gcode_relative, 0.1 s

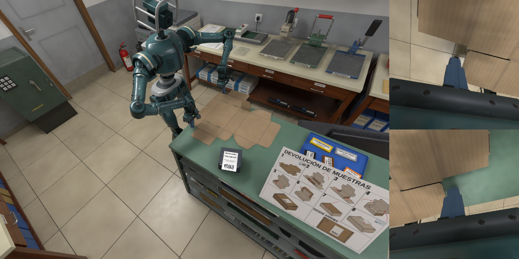R 403 -226 865, 7 -8 -99, 3 -100 8, 0. L 388 207 860, 7 6 -100, 3 -100 -6, 0. Base. Camera 981 -793 1786, -45 46 -76, 78 61 -10

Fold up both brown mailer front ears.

T1 G91 G1 X-0.1 Y-0.1 Z-2.6
T2 G91 G1 X-0.1 Y0.2 Z-2.6 A0.0 B0.0 C0.0 S0.2
